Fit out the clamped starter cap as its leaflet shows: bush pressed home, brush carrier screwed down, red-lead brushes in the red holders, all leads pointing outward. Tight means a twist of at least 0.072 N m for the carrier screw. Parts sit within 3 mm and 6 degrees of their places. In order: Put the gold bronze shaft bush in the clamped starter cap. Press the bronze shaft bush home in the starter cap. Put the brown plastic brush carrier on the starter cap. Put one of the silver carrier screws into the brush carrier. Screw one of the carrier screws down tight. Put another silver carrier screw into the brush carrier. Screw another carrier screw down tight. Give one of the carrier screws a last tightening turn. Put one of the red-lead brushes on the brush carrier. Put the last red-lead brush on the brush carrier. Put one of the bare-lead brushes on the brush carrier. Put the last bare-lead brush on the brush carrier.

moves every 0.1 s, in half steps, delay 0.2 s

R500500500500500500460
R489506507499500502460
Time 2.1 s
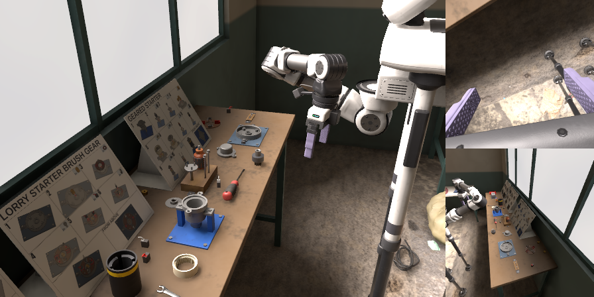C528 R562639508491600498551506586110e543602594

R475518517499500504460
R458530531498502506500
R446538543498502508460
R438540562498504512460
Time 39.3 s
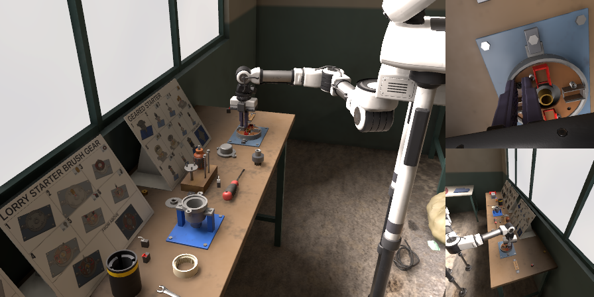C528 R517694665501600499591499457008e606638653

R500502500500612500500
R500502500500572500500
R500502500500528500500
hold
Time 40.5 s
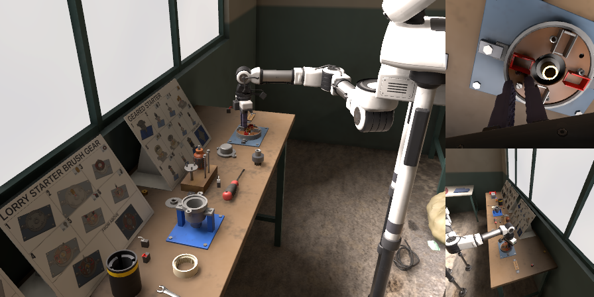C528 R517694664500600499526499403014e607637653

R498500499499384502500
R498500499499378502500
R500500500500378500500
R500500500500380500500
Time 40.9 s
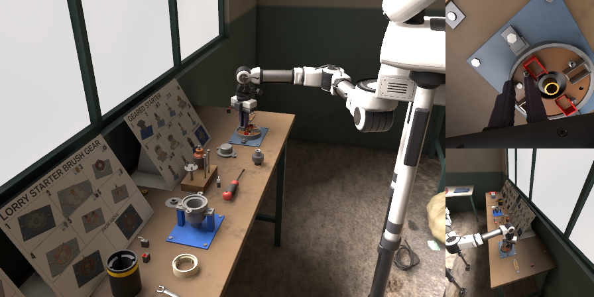C528 R517694664500600499580499439014e607637653

R500500500498380499500
R500500500498380499500e498506499
R500500500499378502500
R500500500499378502500
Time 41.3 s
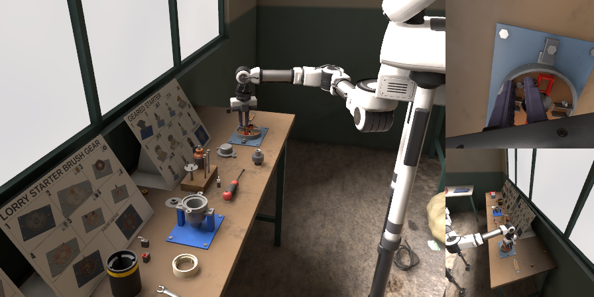C528 R517694664501600498597499522014e606637653

R500500500499380502500
R500500500500380500500
R500500500500380500500
R500500500500378500500
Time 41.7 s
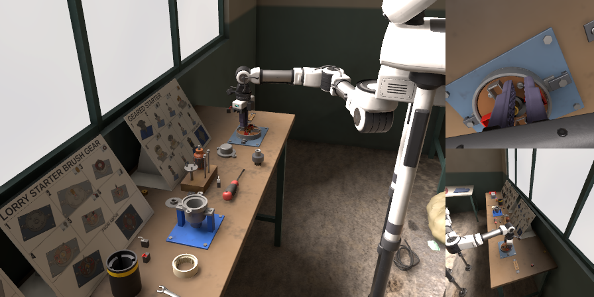C528 R517694664500600498545501589014e606637653

R500500500499378502500
R500500500497380501500
R500500500498380499500
R500500500500380500500
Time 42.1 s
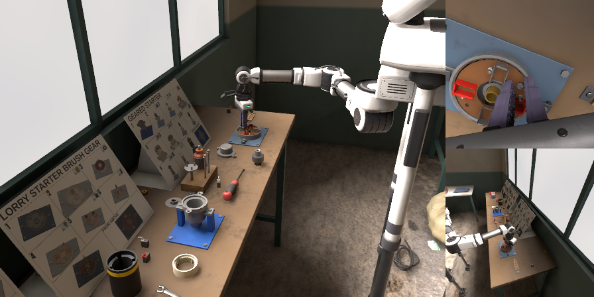C528 R517694664500600499460501592014e606637653

R499500502499380502500e502508501
R499500502499378502500
R500500500500378500500
R501500498500380500500
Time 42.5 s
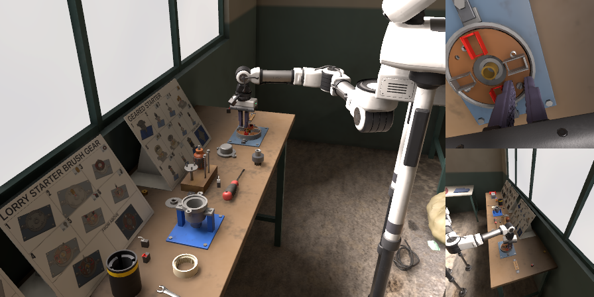C528 R517694665500600499404501529014e606638653

R500500500500380500500
R500500500500380500500
R500502500498378499500
R500502500498386499500
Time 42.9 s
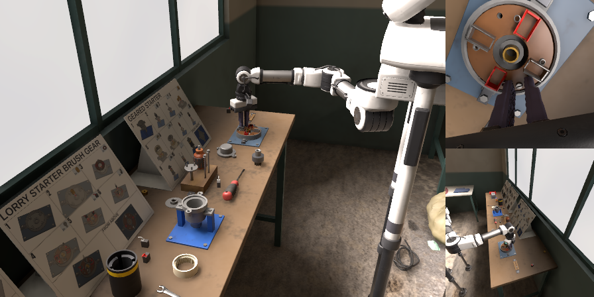C528 R517694665500600499417500445014e606638653

R500502500499428502500
R500502500499472502500
R500502500500496500500
hold
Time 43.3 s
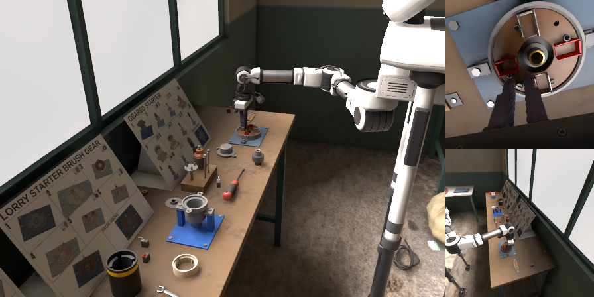C528 R517694664500600499467499406014e606637653

R500502500500500500497
R500502500500500500500
hold
hold
R500502500500500500497
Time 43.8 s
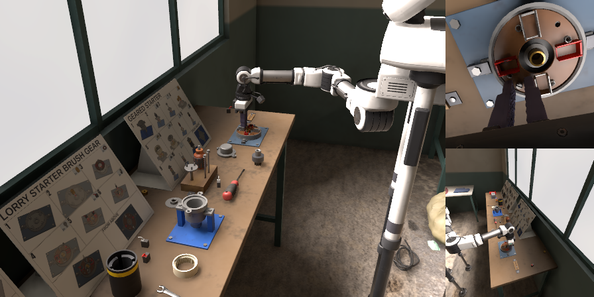C528 R517694664500600499468499405014e607637653

hold
R500502500500508500500e502510501
R500502500500548500500
R500502500500594500500
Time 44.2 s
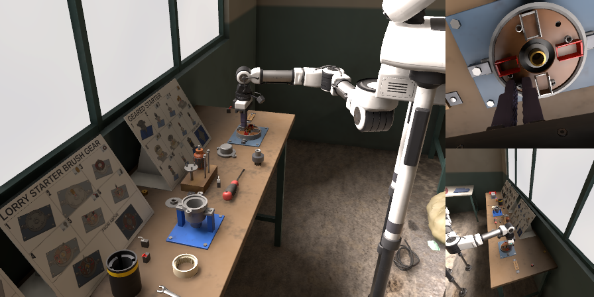C528 R517694665500600499468499405008e607637653

R500502500500618500500
R500502500500622500500
R500502500500620500500
R500500500500620500500
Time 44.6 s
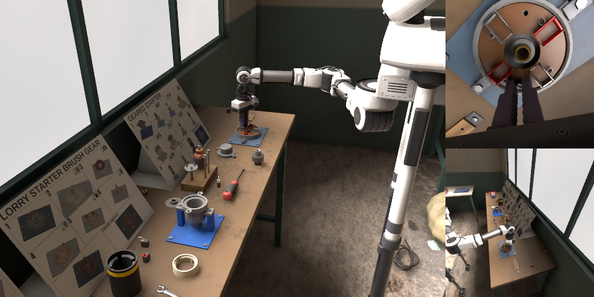C528 R517694665500600499422500437008e607638653

R500500500501622498500
R500500500501622498500
R500500500500622500500e502508501
R500500500500620500500
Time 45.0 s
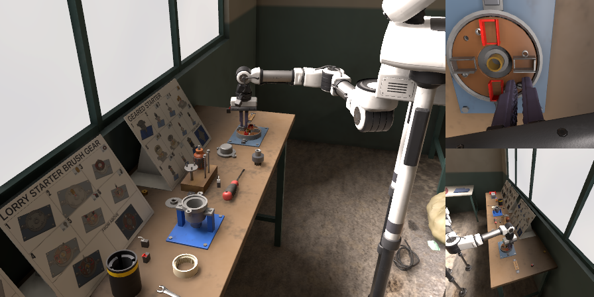C528 R517694665501600499402501519008e606637653

R500500500500620500500
R500500500500622500500
R500500500501622498500
R500500500501620498500
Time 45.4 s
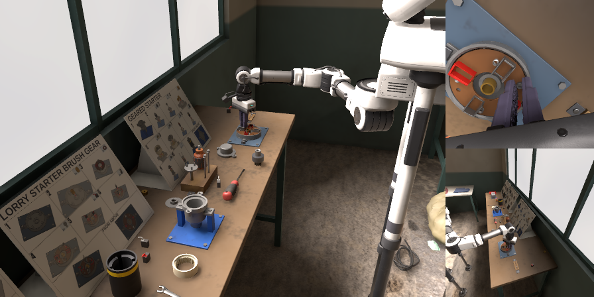C528 R517694665501600499452501588008e606638653

R500500500501620498500
R500500500502622501500
R500500500503622499500
R501500498501622498500
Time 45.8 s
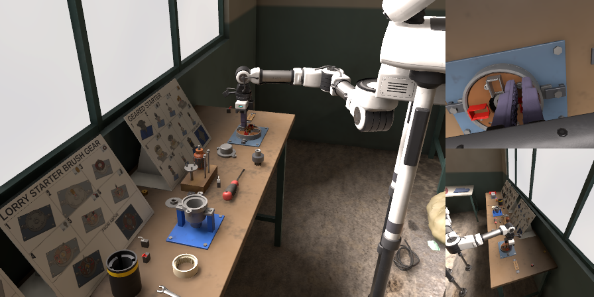C528 R517694665501600498536501593008e606638653

R501500498500620500500
R501500498500620500500e502508501
R500500500500620500500
R500500500501622498500
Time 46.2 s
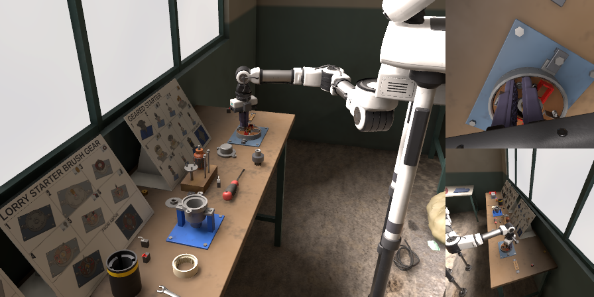C528 R517694665500600499595500531008e606637653

R500500500501622498500
R500500500500622500500
R500500500500620500500
R500500500500612500500
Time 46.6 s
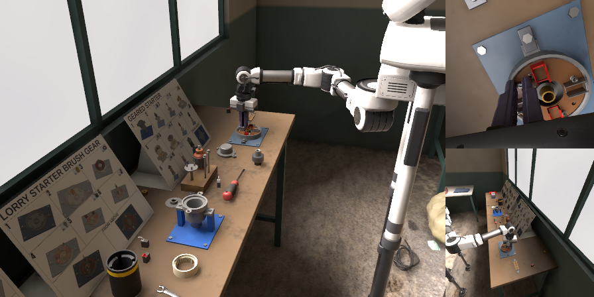C528 R517694665501600499585499447008e606637653

R500498500500572500500
R500498500500528500500
hold
hold
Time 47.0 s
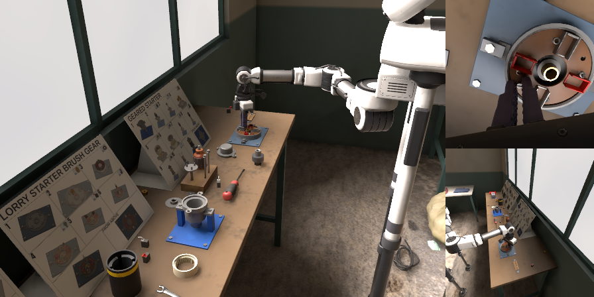C528 R517694665500600499527499404008e607637653

R500498500500500500505
hold
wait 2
R500500500500492500500
R500500500498452499500
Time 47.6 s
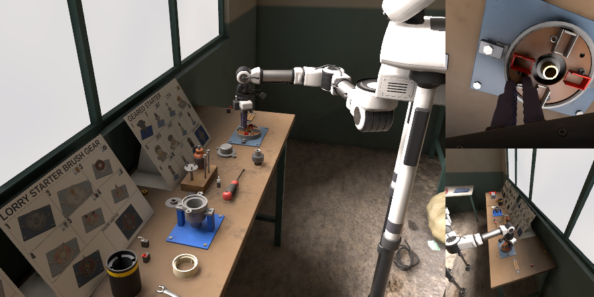C528 R517694665500600499524499403013e607637653

R500500500498408499500
R501498498500384500500
R501500498500378500500
R500500500499378502500e502510501
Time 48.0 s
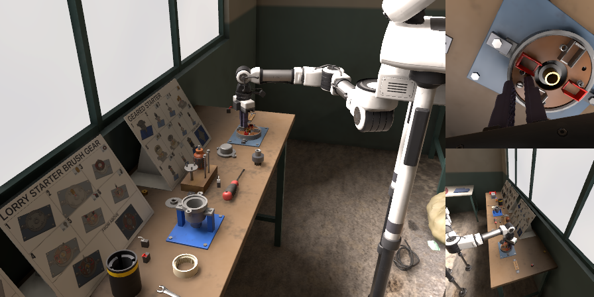C528 R517694665500600498555498416013e606637653

R500500500499380502500
R502500501500380500500
R500500500500378500500
R500500500499378502500
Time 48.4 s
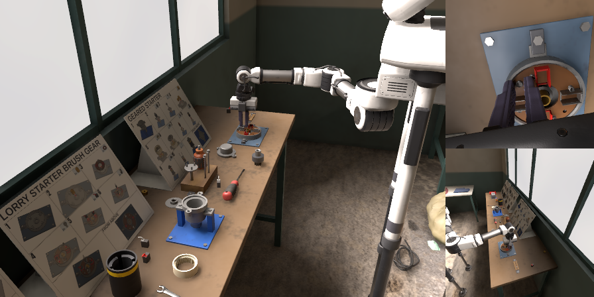C528 R517694664500600498599500489013e607638653

R500500500499380502500
R500500500500380500500
R500500500500378500500
R500500500500378500500e500508500
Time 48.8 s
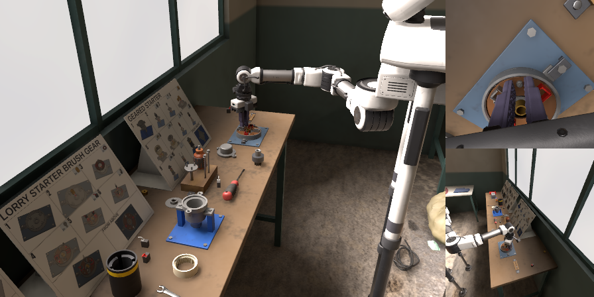C528 R517694664500600499572501569013e607637653

R500500500499380502500
R500500500497380501500
R499500502498378499500
R500500500500378500500
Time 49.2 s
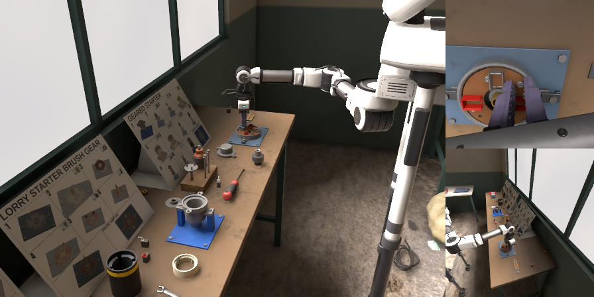C528 R517694664501600499493501600013e606638653

R500500500499380502500
R500500500499380502500
R500500500500378500500
R500500500500378500500
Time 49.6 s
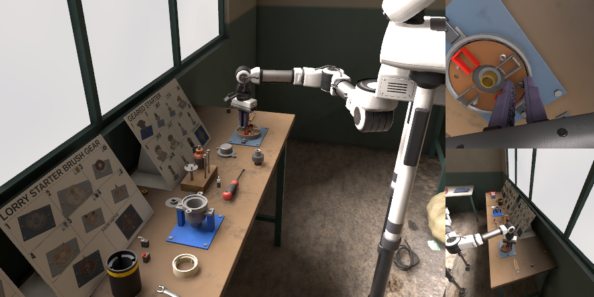C528 R517694664501600499419501558013e606638653

R500500500500380500500
R500500500500380500500e499510502
R500500500500378500500
R500502500497378501500
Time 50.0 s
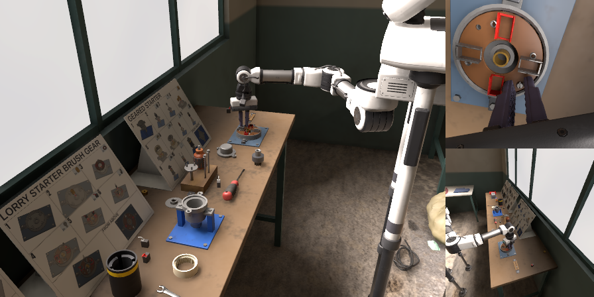C528 R517694664500600499403500475013e607637653

R500502500497388501500
R500502500500428500500
hold
R500500500500496500500
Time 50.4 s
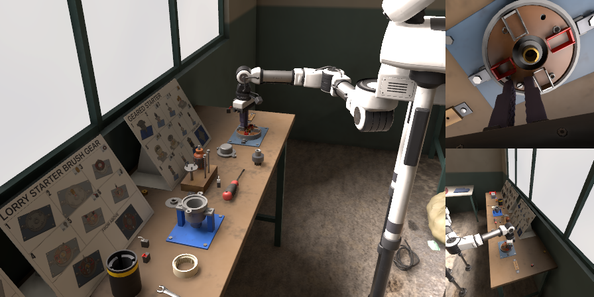C528 R517694665500600498456499410013e607638653

R500500500
R500500500500500500497
hold
hold
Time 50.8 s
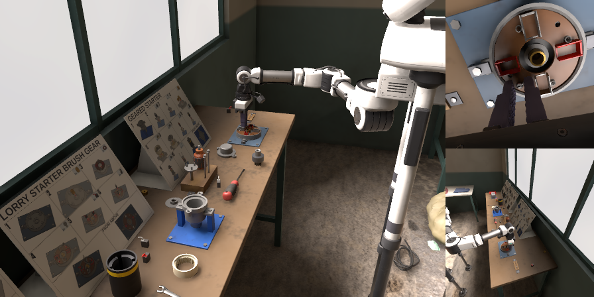C528 R517694665500600499467499406013e607638653

R500500500500500500497
hold
hold
R500500500500508500500
